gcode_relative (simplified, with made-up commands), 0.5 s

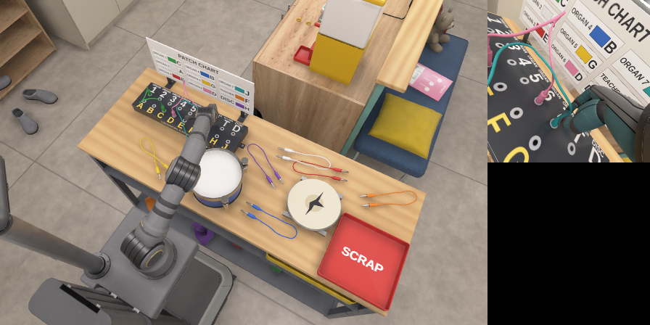R 644 135 83, -1 10 -99, 96 26 2, 0, tips 13 32 104, 14 48 105, 5 37 55. Base. Camera 10 -379 1259, 39 22 -89, 48 -88 0

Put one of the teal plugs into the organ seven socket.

G91 G1 X1.1 Y0.0 Z17.8
M100 (thumb) -0.2 -5.8 1.8
M100 (index) -0.8 4.2 0.9
